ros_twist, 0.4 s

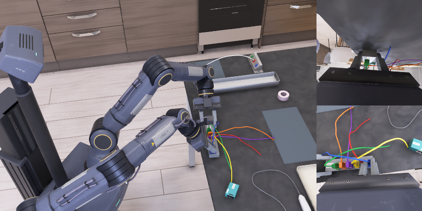R 451 362 47, 51 29 -81, 51 -86 0, 7. L 382 486 19, 39 -64 -66, 86 52 0, 40. Camera 790 -529 1204, -39 61 -69, 88 48 -7

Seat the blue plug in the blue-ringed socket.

right_twist: {linear: {x: -0.004, y: -0.002, z: -0.012}, angular: {x: -0.01, y: 0.03, z: 0.00}}
right_gripper: {position: 0.001}
left_twist: {linear: {x: 0.000, y: 0.000, z: 0.000}, angular: {x: 0.00, y: 0.00, z: 0.00}}
left_gripper: {position: 0.030}
